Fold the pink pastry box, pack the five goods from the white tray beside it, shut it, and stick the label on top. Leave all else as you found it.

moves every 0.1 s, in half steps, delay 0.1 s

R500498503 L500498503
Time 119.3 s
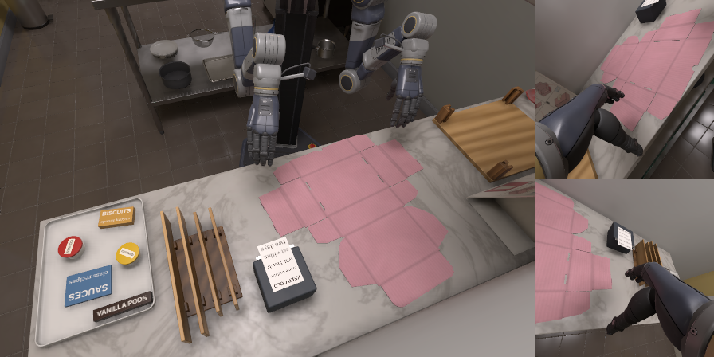C556 R507646378500600500494500400096t515488623i521606624m504606625r487607622l472604602e489652452 L605654423500600500506500600096t515512623i521394624m504394625r487393622l472396602e589668481

B499499505
B495495517
B490490533
R496498505 B486486547
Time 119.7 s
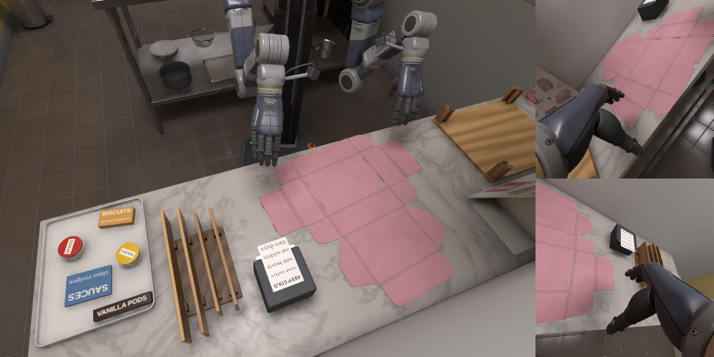C556 R511646378500600500497500400096t515488623i521606624m504606625r487607622l472604602e490652452 L607654427500600501503499600096t515512623i521394624m504394625r487393622l472396602e589668483

B484482558
B482480565
L497500500 B481479568
B482480566
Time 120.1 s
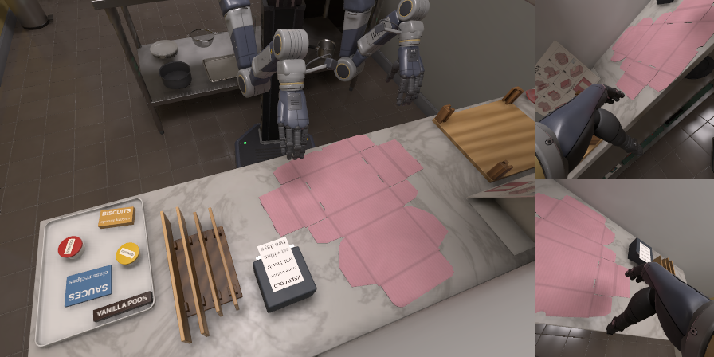C556 R527646385500600500515500401096t515488623i521606624m504606625r487607622l472604602e494652453 L614653450500600500485500599096t515512623i521394624m504394625r487393622l472396602e586668500

B484482560
B487485549
B490489535
B494495519
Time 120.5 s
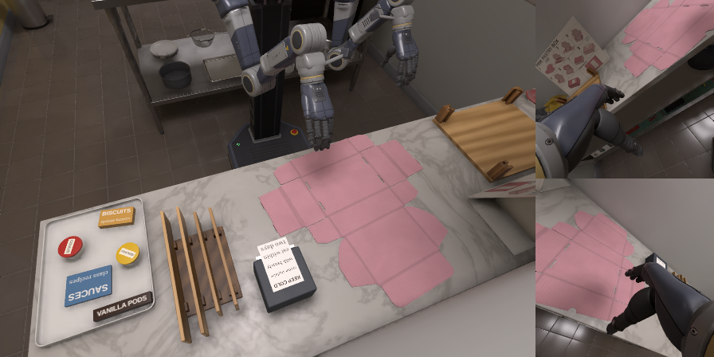C556 R541645392500600500530500405096t515488623i521606624m504606625r487607622l472604602e498652455 L616653470500600500470500595096t515512623i521394624m504394625r487393622l472396602e580668518

hold
hold
hold
hold
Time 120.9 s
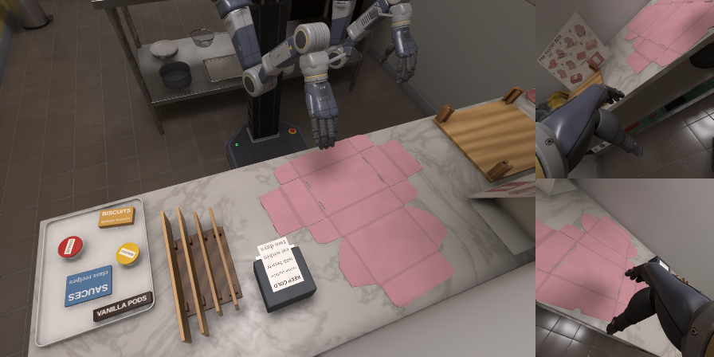C556 R544646394500600500533500406096t515488623i521606624m504606625r487607622l472604602e498652455 L616654474500600500467500594096t515512623i521394624m504394625r487393622l472396602e579668521

hold
hold
hold
hold
R489490481503498500500t500504501i500496501m500496500r500496500l500497502 L498488470501498502500t500496501i500504501m500504500r500504500l500503502e535494494
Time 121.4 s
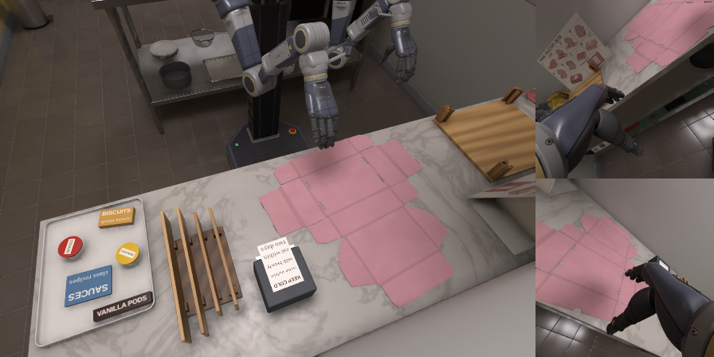C556 R544646394500600500533500406096t515488623i521606624m504606625r487607622l472604602e499652455 L616653475500600500467500594096t515512623i521394624m504394625r487393622l472396602e579668521

R480480462504496502500t500512501i500488501m500488500r500488500l500491505 L497476438504498502500t500489501i500512501m500512500r500512500l500509505e571484486
R477478450504496502500t500511501i500487501m500488500r500488500 L500470424506496501500i500513501m500512500r500512500e586474476
R475476444506496501500t500513500i500488500m500488500r500488500l501491504 L499468412504494502500t500487500i500512500m500512500r500512500l501509504e589464459
R470470438507494503500t500512500i500489500m500488500r500488500l501490503 L498462401504494502500t500488500i500511500m500512500r500512500l501510503e585454439
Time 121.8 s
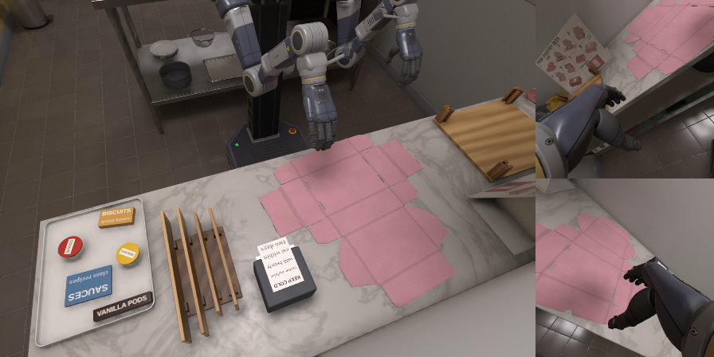C556 R541643387499600503535503407082t515498624i521594626m504596625r488596622l472597606e499648450 L616650463499600503465497594083t515503624i521406626m504404625r488403622l472403606e591664518

R468468434507494503500t500512500i500489500m500488500r500488500l501490502 L499460395504496502500t500487500i500511500m500512500r500512500l501510502e569446424
R468468434506494501500t500505500i500498500m500499500r500494500l500494501 L498460394504494502500t500495500i500502500m500501500r500506500l500506501e549442418
R468470434504494502500t501515499i500493500m500497500r500496500l500495500 L496460395504494502500t501484499i500507500m500503500r500505500l500505500
R469468433505494504500t500502500i500498500r500498500 L497458396504496502500t500498500i500502500
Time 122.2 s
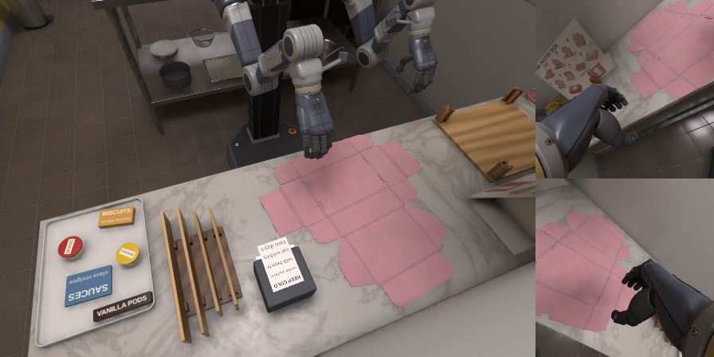C556 R535636373497600508539509409058t515511624i521583626m504584625r488583622l473586609e499637439 L617642441497600507461492592058t515489624i521417626m504416625r488417622l473414609e607653502

R469468433507494503500t500512499i500492499m500494499l500498500 L499460395504496502500t500488499i500508499m500506499r500502500l500502500
R471470435506494501500t499496500i500501500m500497500 L499460395505494504500t499504500i500499500m500503500
R471474435504496502500i500501500m500498500 L498460394504494502500i500499500
R478482435504496502500 L499464395504496502500
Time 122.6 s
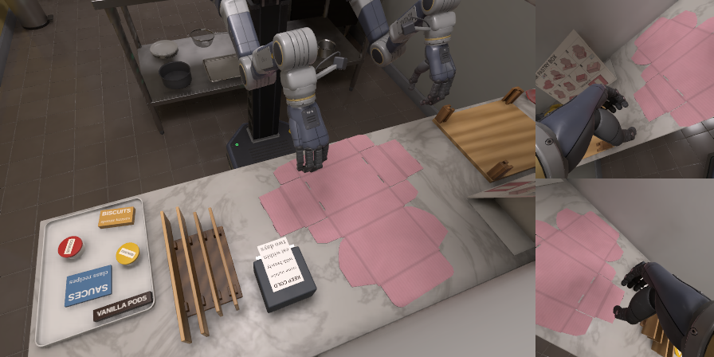C556 R528630358494599513544515411045t515520624i521578625m504581625r488581622l473583609e497623429 L616633418494599512458486589045t515480624i521422625m504419625r488419622l473417609e611638484

R493502439 L504480399504496502500
R506522444500498500500 L513502405501496502500
R517536451 L523530419
R521538460 L527548439
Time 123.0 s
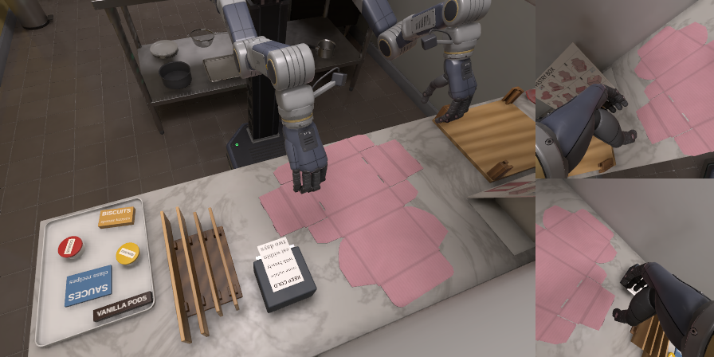C556 R526630344492598516546518413052t514514624i521580625m504580625r488581622l473583609e494608424 L618629395492598516454482587051t515486624i521420625m504419625r488419622l473417609e608622471

R513524481 L518536467
hold
hold
hold
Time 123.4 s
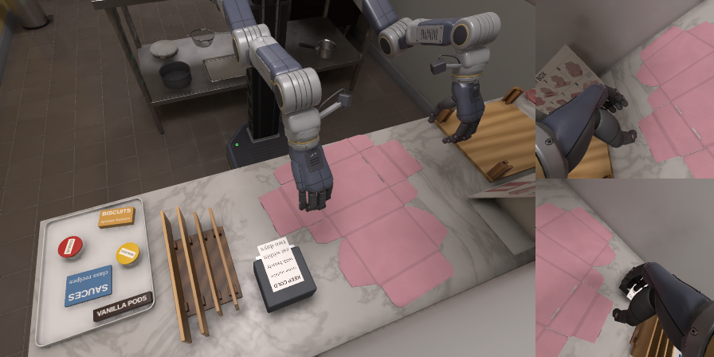C556 R529636338492598516546518413052t514514624i521580625m504580625r488581622l473583609e494601422 L622635386492598516454482587052t515486624i521420625m504419625r488419622l473417609e606619468

hold
R500500503
R499498506
hold
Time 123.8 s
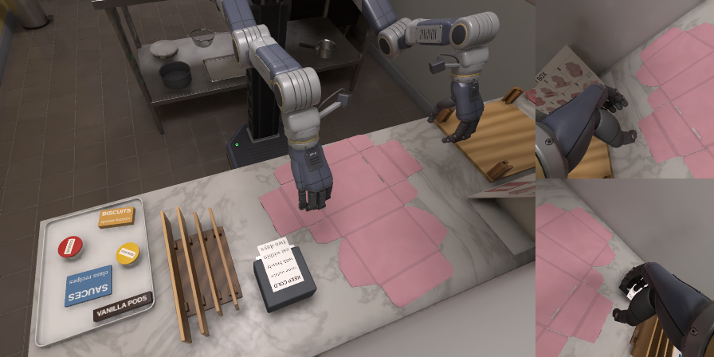C556 R529636338492599515546517413052t514514624i521580625m504580625r488581622l473583609e494602423 L622635386492599515454483587052t515486624i521420625m504419625r488419622l473417609e606620469

hold
hold
R499500506
hold
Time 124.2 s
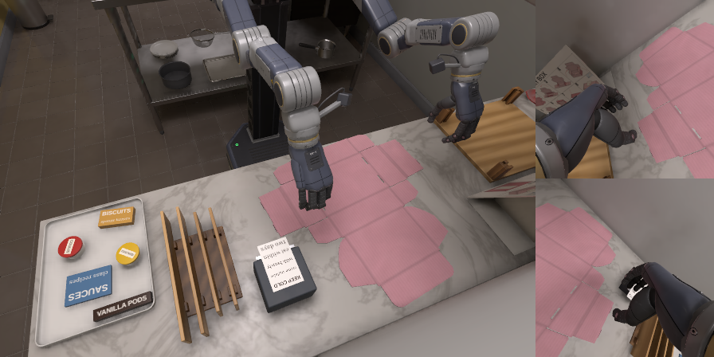C556 R529635338492599515546517413052t514514624i521580625m504580625r488581622l473583609e495602423 L622635386492599515455483587052t515486624i521420625m504419625r488419622l473417609e606620469

R498504504 L498502501
R498512504e499504498 L498512501e503508498
R496528505e499520498 L498528504e503522498
R496540505e500532500 L500540503e500534500
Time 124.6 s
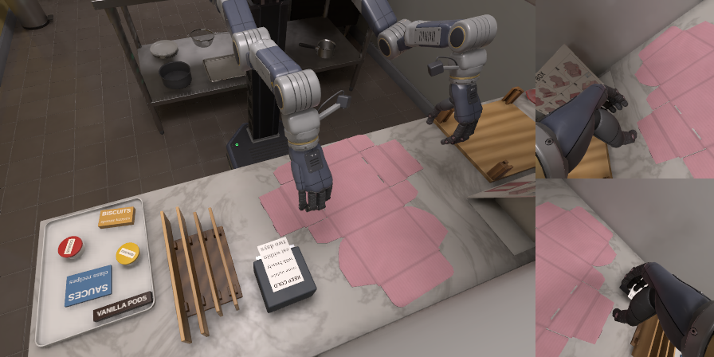C556 R529638338492599515546517413052t514514624i521580625m504580625r488581622l473583609e494604423 L621638386492599515455483587052t515486624i521420625m504419625r488419622l473417609e607621469

R498544504e500534500 L500542503e497536500
R499538506e500530500 L500538503e499534498
R499530506e502524499 L500530503e500530497
R498528504e502524499 L500528503e499528496
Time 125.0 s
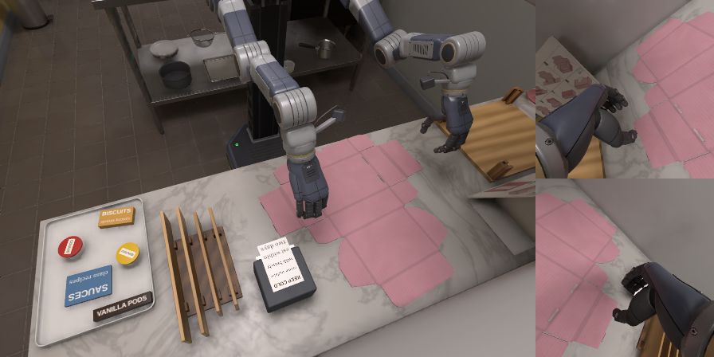C556 R529647338492598515546517413052t514514624i521580625m504580625r488581622l473583609e494612423 L622647386492599515455483587052t515486624i521420625m504419625r488419622l473417609e607629469

R498530504500500500500e499524498 L500530503e499530496
R498534504e499528498 L498534501e499532496
R498540504e499534498 L498540501e499536498
R499540506e500534500 L497540502e499536498
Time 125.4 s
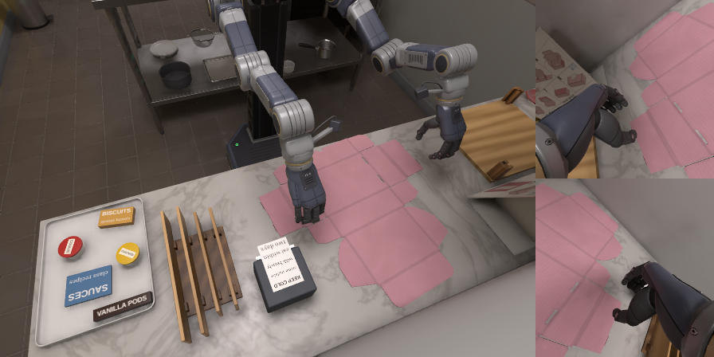C556 R529653338492598515545517413052t514514624i521580625m504580625r488581622l473583609e495619423 L622653386492599515455483587052t515486624i521420625m504419625r488419622l473417609e607637469

R498534504e500528500 L498534504e499532498
R498530504e500526500 L500530503e499530496
R498534504e499530498 L500534503e499534496
R499536506e499532498 L500536503e499536496
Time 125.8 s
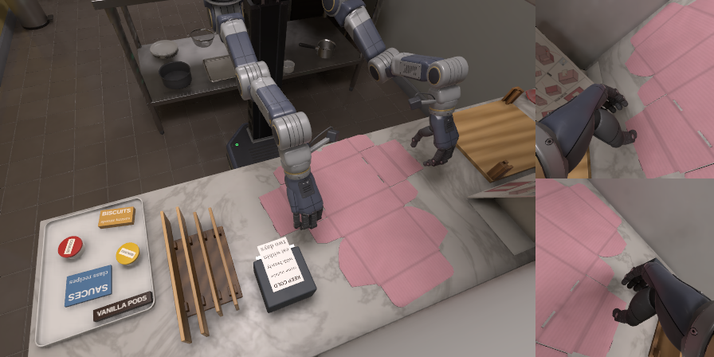C556 R529662338492598515546517413052t514514624i521580625m504580625r488581622l473583609e495627423 L622662386492599515455483587052t515486624i521420625m504419625r488419622l473417609e607645469

R498528504e500526497 L498528501e499530496
R498514504e502514499 L498514501e498518494
hold
hold
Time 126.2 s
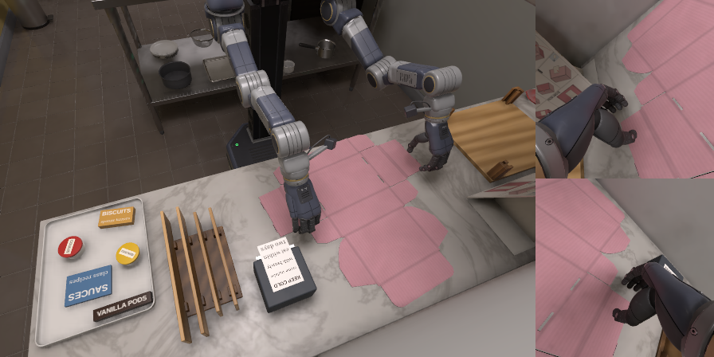C556 R529668338492598516545518413052t514514624i521580625m504580625r488581622l473583609e495634423 L622668386492599515455483587052t515486624i521420625m504419625r488419622l473417609e607652469

hold
L500502503
hold
R497514502 L498514501
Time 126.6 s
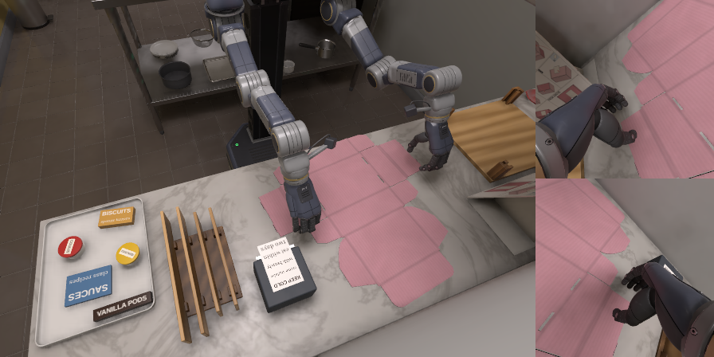C556 R529668339492598516546517413052t514514624i521580625m504580625r488581622l473583609e495634423 L621668386492599515455483587052t515486624i521420625m504419625r488419622l473417609e607652469

R495538503 L497536500
R492552503500502500500 L496552498500502500500
R494552502 L495552496
R496542501 L496542498
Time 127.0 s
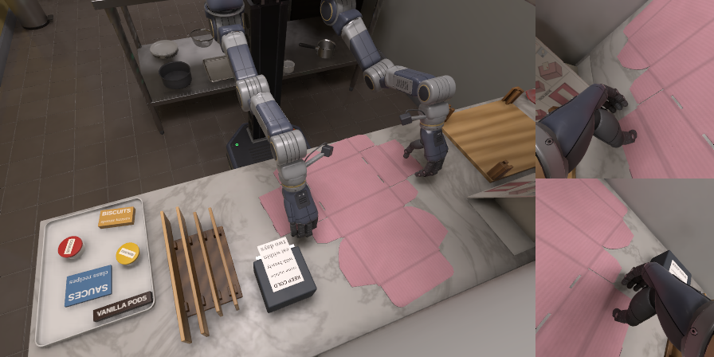C556 R528676338492598516545518412052t514514624i521580625m504580625r488581622l473583609e494639423 L621676386492599515455483588052t515486624i521420625m504419625r488419622l473417609e606655470

R498534504 L497532502500500500500
R498520504 L498522504
R497514507
Ri500501500 L500512503
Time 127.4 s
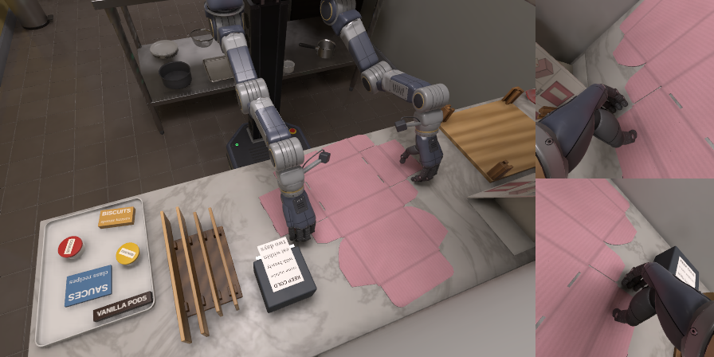C556 R528681338493599514545516412051t514514624i521580625m504580625r488581622l473583609e494643424 L621681385492599514455484588052t515486624i521420625m504419625r488419622l473417609e605659471

hold
Li500499500
R496510508 L499510506
R493508515 L495506511506500501500
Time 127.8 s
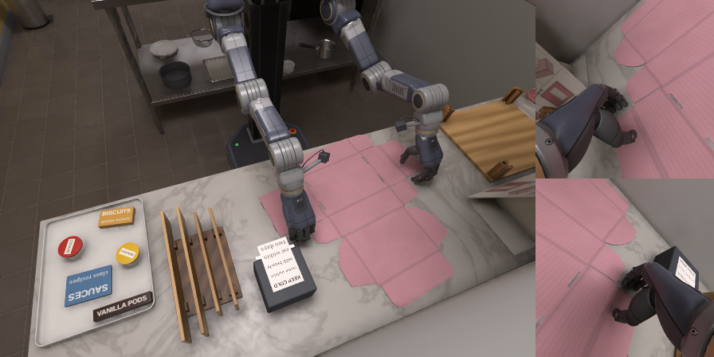C556 R528681338493599514545516412051t514514624i521579625m504580625r488581622l473583609e494643424 L621681385493599514455484588051t515486624i521421625m504420625r488419622l473417609e605659471

R487506529502502503500 L493504517
R479506547504504502500 L489504525
R476506559504504502500 L486506535503504500500
R474506563504506502500 L483506542503508500500i500503501
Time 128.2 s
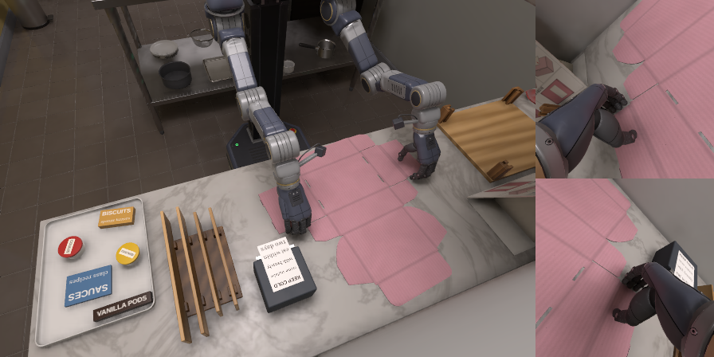C556 R525681344494599514543515411053t514514624i521582625m504581625r488581622l473583609e493652427 L619681388493599515456484588053t515486624i521417625m504419625r488419622l473417609e605661473

R472506564504506502500i500497500 L481504546504508502500i500503501m500501500
R472506564504506502500 L481506548504508502500i500504501
R474506563504506502500 L481506548504508502500
R474506563504508502500i500497501 L479506550504508502500i500505500
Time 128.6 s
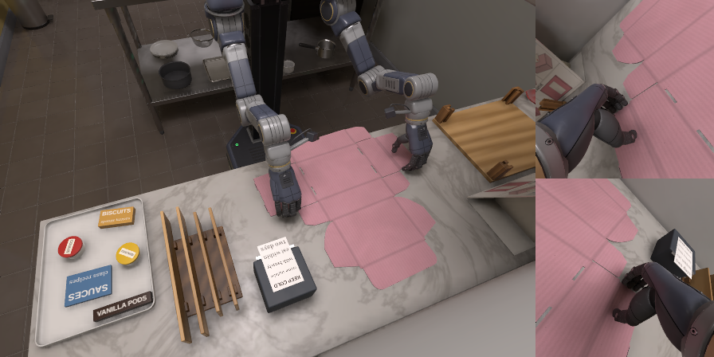C556 R520681357494599514539515409053t514514624i521581625m504581625r488581622l473583609e492666434 L616681397494599514461484591053t515486624i521418626m504419625r488419622l473417609e606668478

R474506563504508502500 L479506547503508500500
R472506564504506502500 L481506543504508499500i501504499e505518521
R476508556506504501500 L485506538506506501500i501504499
R481508543 L489506530
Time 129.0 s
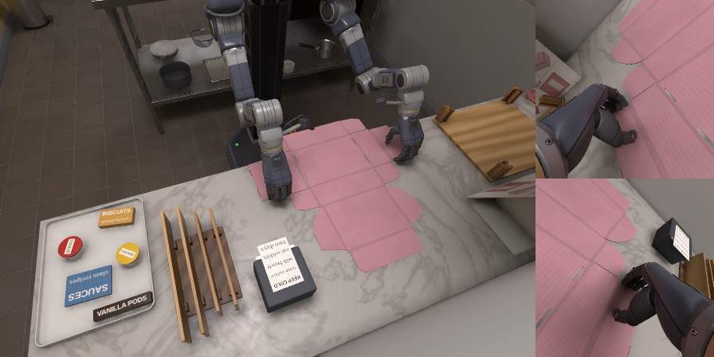C556 R515681370495599514534515407053t514514624i521581626m504581625r488581622l473583609e490676440 L612681406495599515466484593051t515486624i521420626m504420625r488419622l473417609e606673483

R488508528i500496499 L492504520
R493508515505500504500 Li499502500
Rm500499501 Li499501500
Rm500500501 Li499500500
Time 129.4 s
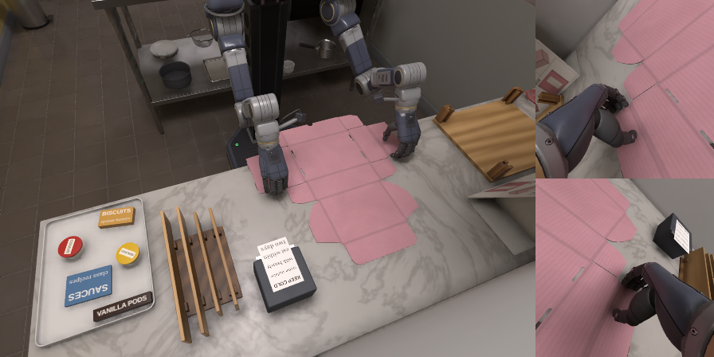C556 R513681374495599515533516407052t514514624i521580625m504580625r488581622l473583609e489679443 L611681409495599516467483593050t515486624i521422625m504420625r488419622l473417609e606675485

hold
R499494506t501491500i500507500m500510501r500508500l500508499 L503492500502500503500t500508500i500490500m500491500r500492500l500492500
R501474504t501483500i500517500m500517501r500516500l500515497 L511472492500498507500t500517500i500480500m500481500r500484500l500486497
R498452518500498500500t500481500i500519500m500523499r500518500l500515495 L528450480494496522500t500517500m500481500r500485500l500487496
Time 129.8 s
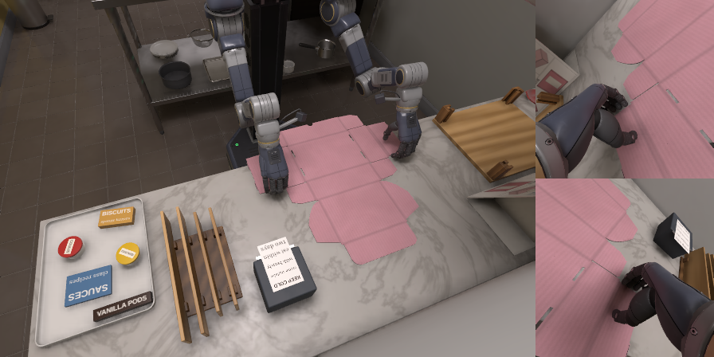C556 R513680374494599516533517407060t515509624i521583625m504585626r488585622l473588609e489678443 L612680409493598517467482593059t514490624i521417625m504415625r488415622l472412609e606674485

R494438546497492500500i500512500m500513499 L547440476487492541500i500489500m500490500r500490500
R501448566493476500500t500495500i500506500m500504499l500503499 L559440475484488553500i500497500m500498500
R518474570488456501500i500502500l500502500 L559444473485486558500m500501500
R530496569486444500500 L548454471487482558500
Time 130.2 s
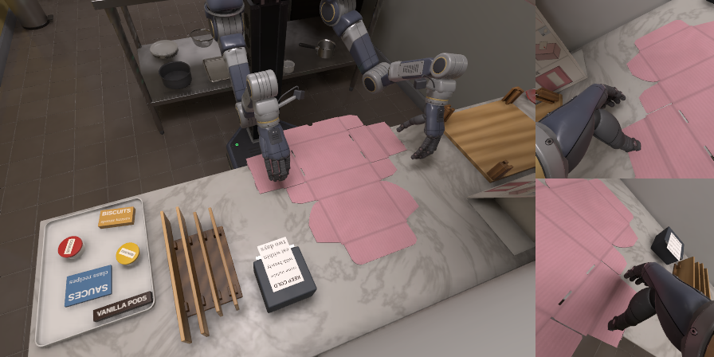C556 R513669384492599511545513412092t515493624i521600625m504601625r488600622l472600605e490676441 L621667402461592507467479592088t514505624i521402625m504401625r487402622l473403606e611665480

R534506564484442502500 L536468472492474555500m500501500
R534508562484440502500 L525484473497468551500
R534508562484440499500 L513494473502462548500
R533508563484440499500 L504502475505460545500
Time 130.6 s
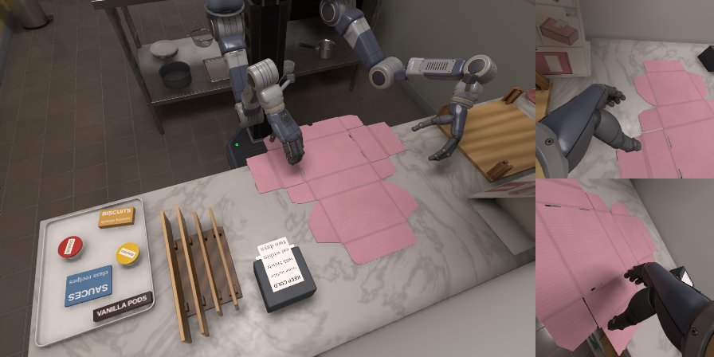C556 R521670397490599494579504438092t515494624i521600625m504600625r488601622l473599605e489683448 L627661395428568491459468586088t514505624i521402625m504402625r487402622l473403606e614657476

R533508563483440500500 L499508474508460546500
R531508561483442500500l499502499 L494512475510460545500
R533510560484442499500 L493512476510460545500
R533510560486442500500 L493510476510458545500
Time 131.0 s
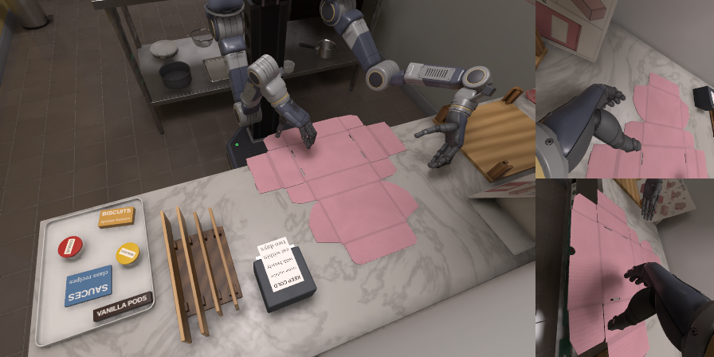C556 R528671408495598479596499473092t515494624i521600625m504600625r488601622l473598605e487688454 L627661389415545473451449571088t514505624i521402625m504402625r487402622l473403606e611659475

R531508561483442500500 L494512477510458545500
R529512558484444499500 L491512477510460545500
R526522553486448500500 L491510477510460545500
R518532539490462500500 L488510477511460546500
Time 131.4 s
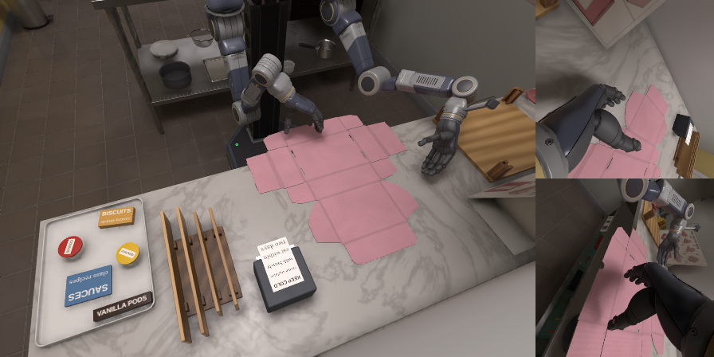C556 R536674422508594466598499522092t515494624i521600625m504600625r488601622l472599605e486691459 L625663382417515446455425549088t514505624i521402625m504402625r487402622l473403606e605665475

R508538519 L488510477511460546500
R501538504500496500500 L487510475510460545500
R497530500 L487508475510458545500
R497524500 L489506481508468536500e475518503
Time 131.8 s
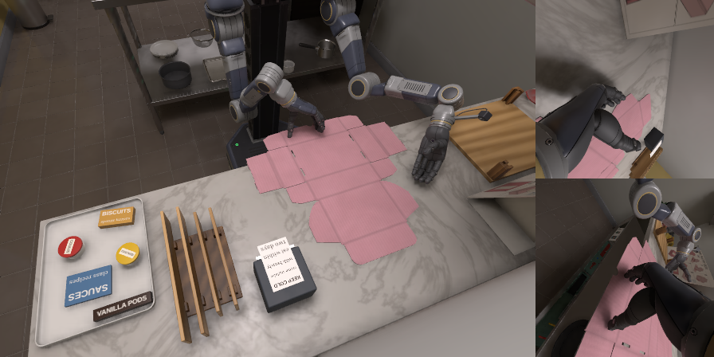C556 R538681425513593465594500534092t515494624i521600625m504600625r488601622l472599605e482695465 L624665376433497426469411532088t514505624i521402625m504402625r487402622l473403606e598671475

R498522501i500499500 L494502492
R498516501 L500498500501496504500
R498508501
hold
